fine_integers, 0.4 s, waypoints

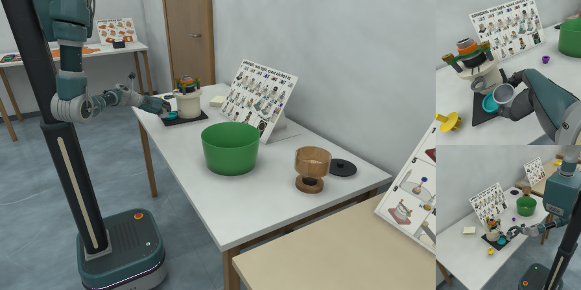R 336 109 834, 48 59 -65, 78 -63 0, 47, tips 16 15 124, 23 77 125, 7 77 125, -10 43 56, -22 42 51. Base. Camera 37 -1188 1333, 36 80 -48, 90 -43 -4
33589,10950,83357,-23230,-11049,-10613,4741,1615,1482,12418,2349,7748,12525,657,7699,12525,-989,4259,5603,-2172,4157,5120,0,0,0

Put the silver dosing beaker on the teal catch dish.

33573,10845,82866,-23195,-11057,-10543,3287,1741,3770,11996,2247,6607,12354,632,6570,12250,-1003,4247,5612,-2099,4070,5181,-60,-8,0
